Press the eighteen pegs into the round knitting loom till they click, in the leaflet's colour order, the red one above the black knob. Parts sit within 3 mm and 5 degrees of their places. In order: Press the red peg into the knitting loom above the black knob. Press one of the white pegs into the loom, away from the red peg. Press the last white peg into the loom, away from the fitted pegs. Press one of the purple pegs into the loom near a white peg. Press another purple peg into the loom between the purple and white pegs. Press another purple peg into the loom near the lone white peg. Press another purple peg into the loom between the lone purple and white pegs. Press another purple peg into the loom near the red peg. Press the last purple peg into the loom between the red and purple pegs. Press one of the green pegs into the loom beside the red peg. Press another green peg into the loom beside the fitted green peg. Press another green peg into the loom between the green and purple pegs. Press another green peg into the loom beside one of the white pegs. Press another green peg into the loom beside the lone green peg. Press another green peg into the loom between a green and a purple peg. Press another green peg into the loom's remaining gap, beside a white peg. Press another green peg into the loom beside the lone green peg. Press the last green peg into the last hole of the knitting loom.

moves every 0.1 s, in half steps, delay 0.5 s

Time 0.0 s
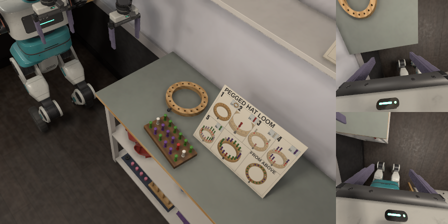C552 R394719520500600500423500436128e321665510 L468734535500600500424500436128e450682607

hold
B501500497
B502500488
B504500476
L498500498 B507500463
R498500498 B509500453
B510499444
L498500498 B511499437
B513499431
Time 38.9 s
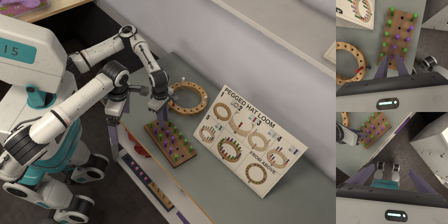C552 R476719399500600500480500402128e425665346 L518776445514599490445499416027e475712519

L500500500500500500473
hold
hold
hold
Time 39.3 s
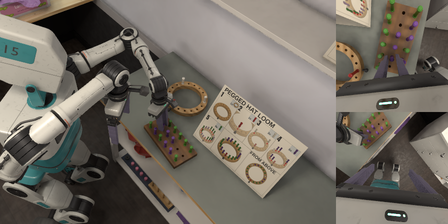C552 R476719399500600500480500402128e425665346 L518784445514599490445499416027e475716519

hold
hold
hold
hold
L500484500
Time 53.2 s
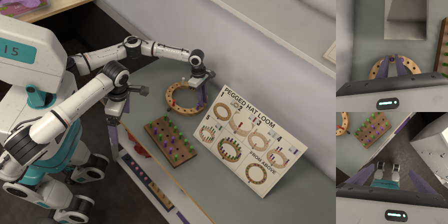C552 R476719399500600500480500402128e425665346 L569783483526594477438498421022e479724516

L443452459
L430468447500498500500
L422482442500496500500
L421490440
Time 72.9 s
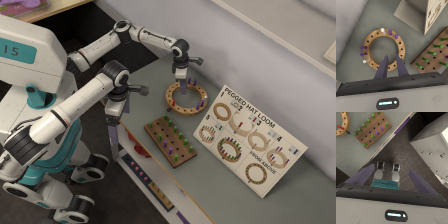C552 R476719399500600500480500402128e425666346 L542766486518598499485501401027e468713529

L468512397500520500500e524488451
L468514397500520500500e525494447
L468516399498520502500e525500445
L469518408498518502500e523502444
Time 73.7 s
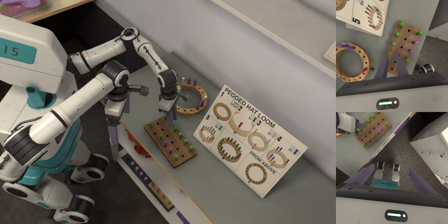C552 R476719399500600500480500402128e425666346 L527770440516598493456501410027e478709511

hold
L500500500498500500500
hold
L500504500
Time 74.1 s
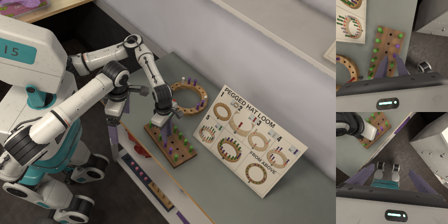C552 R476719399500600500480500402128e425666346 L522774424514599491446500416027e482710500

L500520500
L502538500
L502542502
L500536502
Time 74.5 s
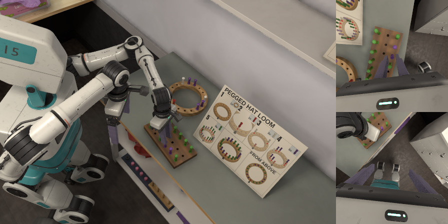C552 R476719399500600500480500402128e425666346 L521775422515598490445500416027e483710498

L500520500
hold
hold
L500498500500500500473
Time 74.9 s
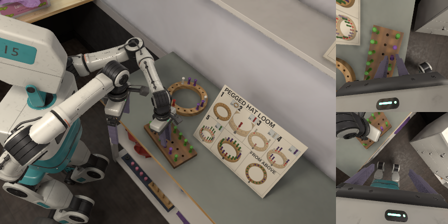C552 R476719399500600500480500402128e425666346 L521780422514598490445500417027e483712498

hold
hold
hold
hold
hold
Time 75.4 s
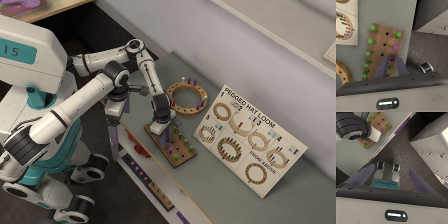C552 R476719399500600500480500402128e425666346 L521784422515598490445500416027e484715498

L500484500
L500464500
L500438500
L500422504e490462499
L501424528500492500500e484460516
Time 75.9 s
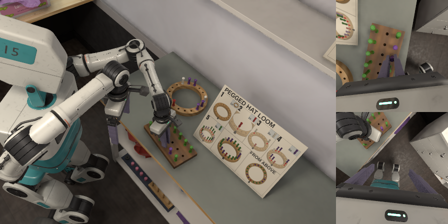C552 R476719399500600500480500402128e425666346 L521784422515598490445500416014e484715498

L503440557500484500500
L506460581500480502500
L507474594500478502500
L506484599502478500500
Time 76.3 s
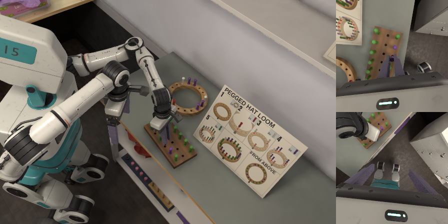C552 R476719399500600500480500402128e425666346 L521773422515598490445500416014e483712498

L506490601502478500500e468500563
L506496599502478500500e464502562
L506500599502478500500
L508504602502478500500
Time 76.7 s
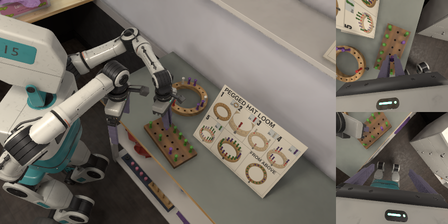C552 R476719399500600500480500402128e425666346 L522762436516598492456499410014e479706506

L508506602500476500500
L506508601500478500500
L506512597502478500500e462516544
L507516592502478502500e465514536
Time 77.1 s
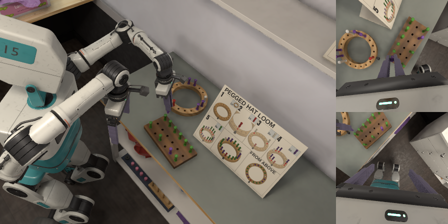C552 R476719399500600500480500402128e425666346 L524760459517598495472500404014e471707521

L506518583502482500500e470516531
L502518563500486500500
L501518540500490500500
L502510520502494500500
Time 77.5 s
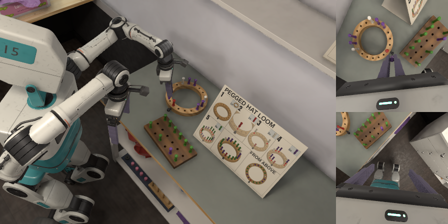C552 R476719399500600500480500402128e425666346 L525761481518598497489499401014e463712534

hold
hold
hold
L500528500
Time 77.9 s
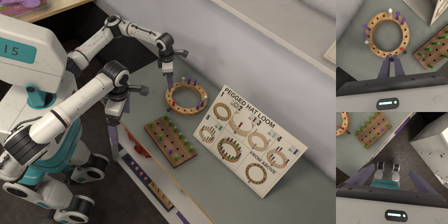C552 R476719399500600500480500402128e425665346 L526765497517598500502499400014e456715541

L500552500
L502556500
L500544498
L500532500
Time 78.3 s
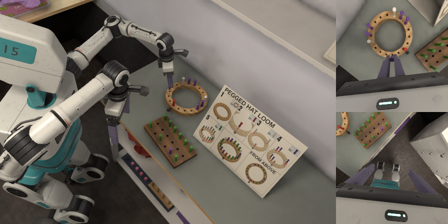C552 R476719399500600500480500402128e425665346 L526766499517599501503500400014e455716542

L500524500
L500522500
L498522500
L498524500
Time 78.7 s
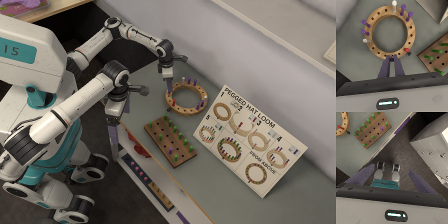C552 R476719399500600500480500402128e425665346 L526776499517599501503500400014e455719543

L498526502
hold
hold
hold
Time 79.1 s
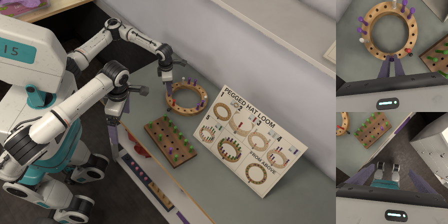C552 R476719399500600500480500402128e425665346 L526781499518598501503500400014e455721543

L498504500
L500496500
L500494500
hold
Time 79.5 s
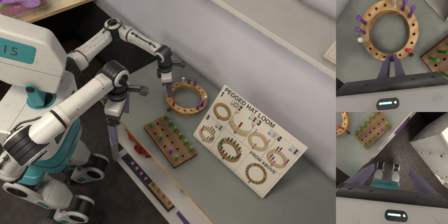C552 R476719399500600500480500402128e425665346 L526783499518598501503500400014e454722544

hold
L500496498
hold
L500502500
L500506500500500500510
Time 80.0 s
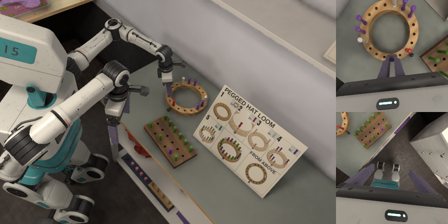C552 R476719399500600500480500402128e425665346 L526782499517599501503500400014e454722543

L500504500500500500508
hold
hold
hold
hold
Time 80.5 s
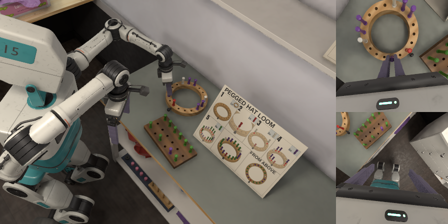C552 R476719399500600500480500402128e425665346 L526782499517599501503500400014e455721543

hold
hold
L500476500e500488498
L500450496500502500500e503478494
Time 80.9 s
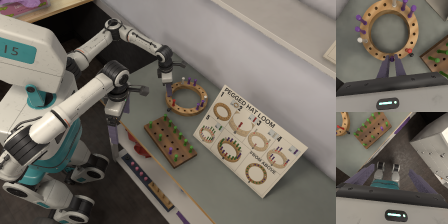C552 R476719399500600500480500402128e425665346 L526783499517599501503500400022e455722543

L501438474500508500500
L500442448500514500505
L501456426502518500500
L501470411502518500500
L502482403500520500500e540476455
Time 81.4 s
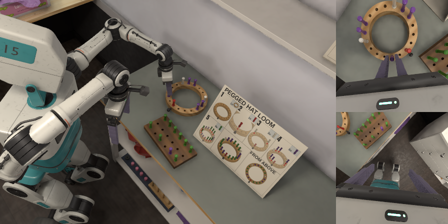C552 R476719399500600500480500402128e425665346 L526779499517598501503500400022e455721543

L500490401498520500500e538476450
L500496401498520500500
L502500402500520500500
L502502402498520500500
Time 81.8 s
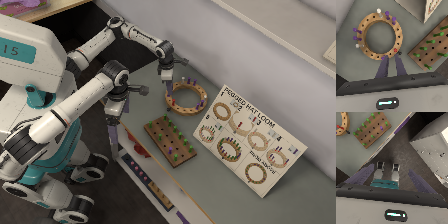C552 R476719399500600500480500402128e425665346 L526768486517598500492501400022e460715538

L500506399498520500500
L500510401498518500500e532490433
L502512402498518500500
L502512403498520498500
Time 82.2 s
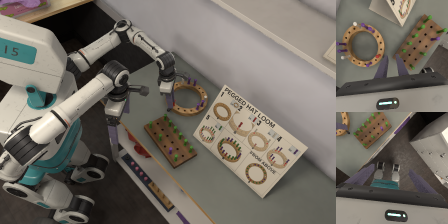C552 R476719399500600500480500402128e425666346 L527766464517599497477501403027e469710527

L500516403500520500500
L501520409500518500500
L502522420498516498500e516506437
L501520442498512498500e510504455
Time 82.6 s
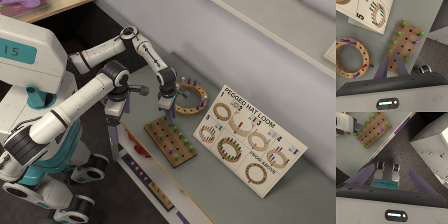C552 R476719399500600500480500402128e425666346 L527768442516599494463500407027e477709512

L501516462498510500500e506506470
L500512480
hold
hold
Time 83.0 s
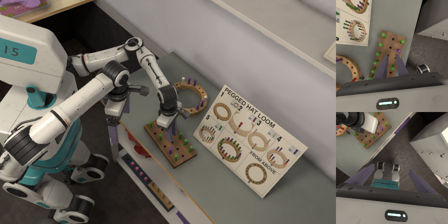C552 R476719399500600500480500402128e425666346 L527772421514599492450500414027e483710495

hold
L500520500
L500540500
L500544500
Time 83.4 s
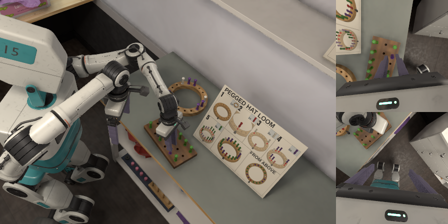C552 R476719399500600500480500402128e425666346 L527775413514599490445500417027e485711487

L500534500
L500518502
L500506502
hold
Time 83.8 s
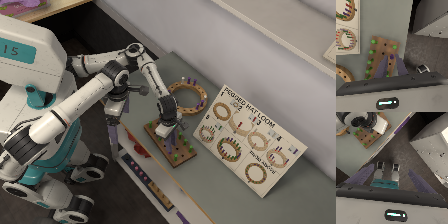C552 R476719399500600500480500402128e425666346 L527778413514598490445500417027e485712488

L500500500500500500473
hold
hold
hold
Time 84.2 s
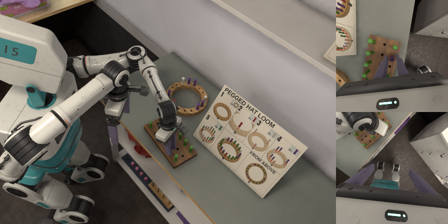C552 R476719399500600500480500402128e425666346 L527784414514598490445500417027e486715488

hold
hold
hold
hold
L500484500
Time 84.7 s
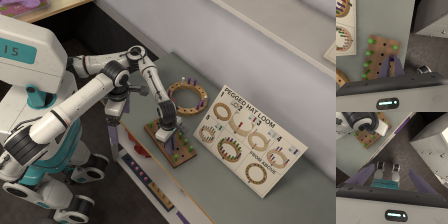C552 R476719399500600500480500402128e425666346 L527784414514598490445500417014e486715488

L500464500
L500438500
L501420504e491460495
L501424528
L499440556500502500500
L500460581500504500500
L500474595
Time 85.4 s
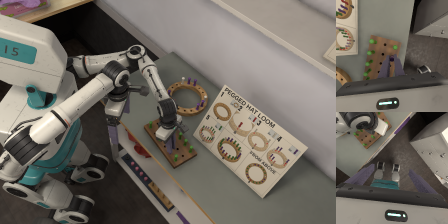C552 R476719399500600500480500402128e425666346 L527780414514598490445500417014e485714488

L500484599502502500500e474498579
L502490601502504502500e471500575
L502496601
L500500601502502500500
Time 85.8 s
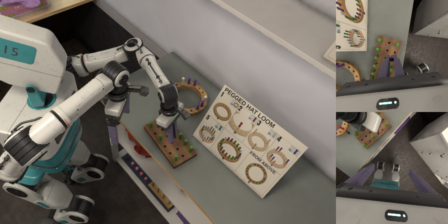C552 R476719399500600500480500402128e425666346 L527764420515598490444500417014e483707493

L500502601502502500500
L500506601500504500500
L502510601e460516560
L502512599502502500500e459516553
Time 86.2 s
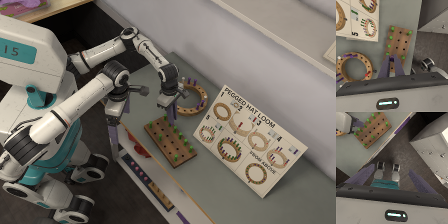C552 R476719399500600500480500402128e425666346 L527760442515598489442500418014e477707511

L501514593502502500500e462518546
L500518583502502502500
L500518563
L501518540500502500500
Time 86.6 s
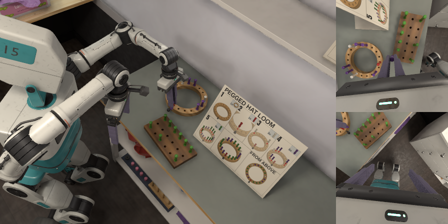C552 R476719399500600500480500402128e425666346 L527760464514598489440500420014e469711526

L502510520
hold
L500500500
hold
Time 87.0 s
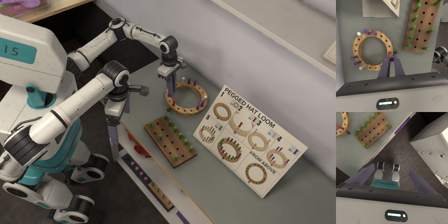C552 R476719399500600500480500402128e425665346 L527763485514598489439500421014e461715537

L500504500
L500528498502500498500
L498552498
L498554500
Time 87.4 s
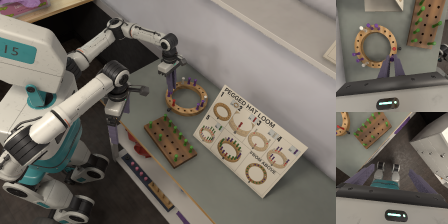C552 R476719399500600500480500402128e425665346 L528766491513598489438500422014e459717539

L500544500
L500532500
L500524500
L500522500
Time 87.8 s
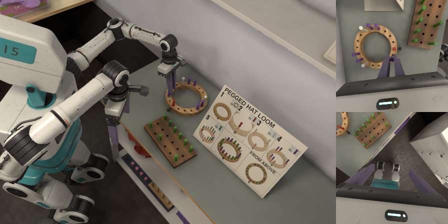C552 R476719399500600500480500402128e425665346 L528768490514599490438501422014e458718540

L500522500
L498526502
L498526502
L498524502
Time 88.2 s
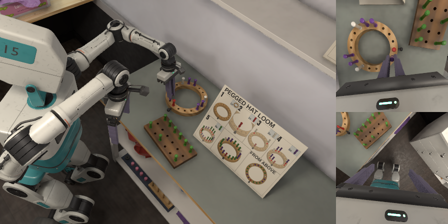C552 R476719399500600500480500402128e425665346 L528778490514598490438501422014e458721541

hold
L498516502502500502500
Le502498498
hold
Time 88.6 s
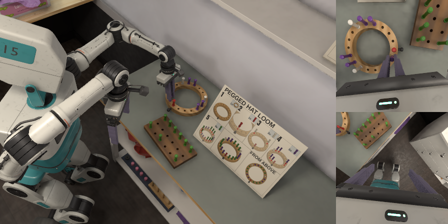C552 R476719399500600500480500402128e425665346 L527782490515598490438501422014e457723541

hold
L500504500
L500496500
L500494500
hold
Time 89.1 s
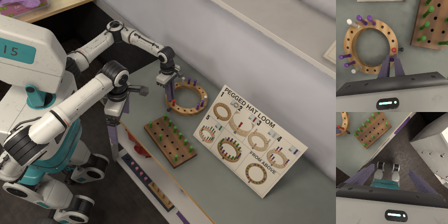C552 R476719399500600500480500402128e425665346 L527783490516598490438502421014e457723542

hold
hold
L500500500
L500504500500500500510
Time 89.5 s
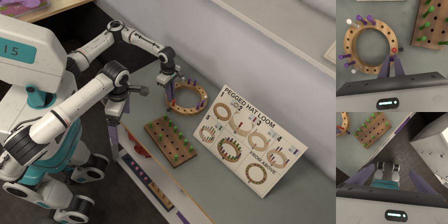C552 R476719399500600500480500402128e425665346 L528783490514598490438501421014e457722541

L500504500500500500508
hold
hold
hold
hold
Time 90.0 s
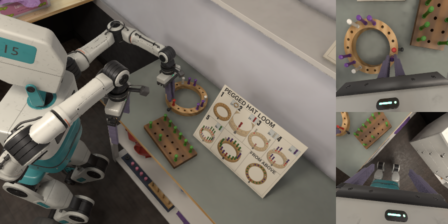C552 R476719399500600500480500402128e425665346 L528782490514598490438501421014e458722541

hold
hold
L500476500
L499450496500498500500
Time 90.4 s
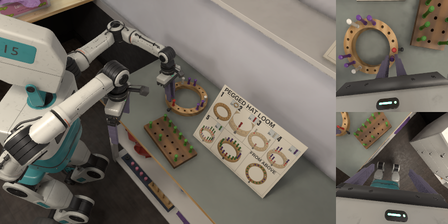C552 R476719399500600500480500402128e425665346 L528783490514598490438501421022e458722541

L493440473500492500500
L488448448500484500505e519470478
L485468426500478500500e526472471
L481490411500478502500e533478464
L481508411498478502500
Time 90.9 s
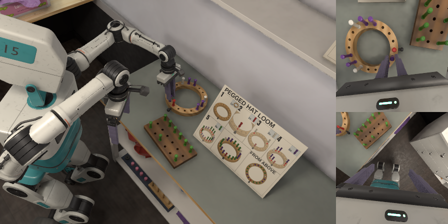C552 R476719399500600500480500402128e425665346 L528779490515598490438501421022e458722541

L484516419498480500500
L487520440498486500500
L493520461498490502500
L496514483
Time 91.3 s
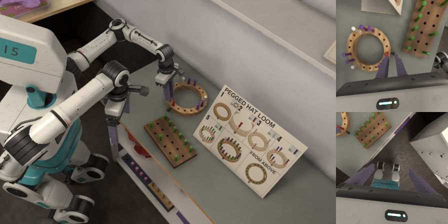C552 R476719399500600500480500402128e425666346 L525770477516598492449501414023e461717537

L499504496
hold
hold
L502520500
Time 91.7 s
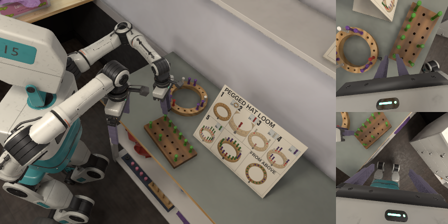C552 R476719399500600500480500402128e425666346 L521773462516598494461500408027e469714529

L502540500
L500544500
L500534500
L500520500
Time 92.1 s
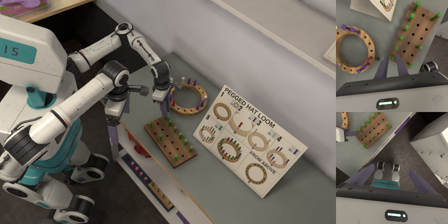C552 R476719399500600500480500402128e425666346 L521775460516599493462500407027e470715528

hold
hold
L498500500500500500473
hold
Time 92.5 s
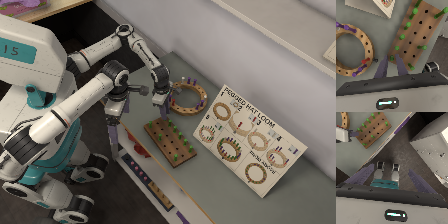C552 R476719399500600500480500402128e425666346 L521782460516599493462500407027e470718528

hold
hold
hold
hold
hold
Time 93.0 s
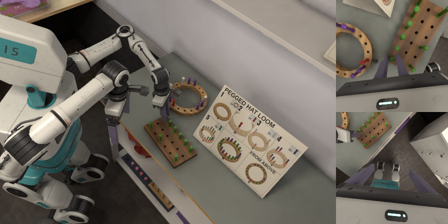C552 R476719399500600500480500402128e425666346 L521784460516599493462500407027e470719528

hold
L500484500e498484498
L500464500e496480500
L500436500e499476494
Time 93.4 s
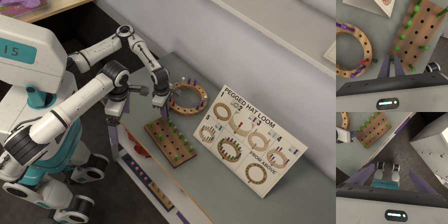C552 R476719399500600500480500402128e425666346 L521784460516599493462500407014e470719528

L505420505500498500500e497472494
L523428525500486500500
L545450548502472500500
L563474564502466500500
L568494571500464500500
